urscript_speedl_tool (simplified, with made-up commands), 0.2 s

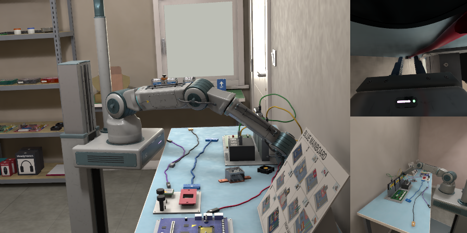R 412 557 1693, 22 47 85, -97 0 25, 29. Base. Camera 571, -1 22 98, 100 5 0

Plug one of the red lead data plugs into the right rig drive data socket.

speedl(in_tool([0.000, 0.000, 0.000, 0.00, 0.00, 0.00]), a=5)
rq_move(254)
set_base([0.000, 0.000, 0.00])
